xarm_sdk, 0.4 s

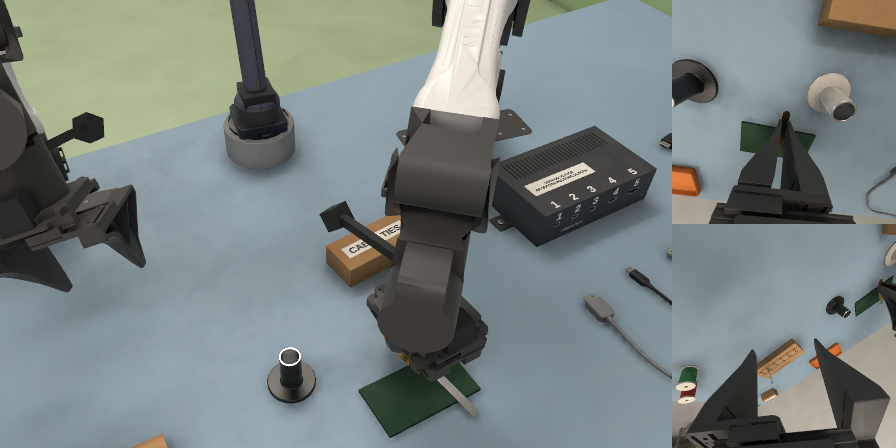R 294 -225 121, 38 21 -90, 18 94 30, 75. L 400 43 28, 4 1 -100, -20 98 0, 8. Camera 782 -158 594, -69 24 -69, 33 95 1
right.set_servo_cartesian([294.5, -224.6, 121.2, 161.8, 18.8, 163.2])
right.set_gripper_position(850)
left.set_servo_cartesian([400.0, 42.6, 27.9, 179.9, 2.4, -168.3])
left.set_gripper_position(89)

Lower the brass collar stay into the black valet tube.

left.set_servo_cartesian([419.8, 39.1, 32.2, 180.2, -1.4, -160.1])
left.set_gripper_position(0)
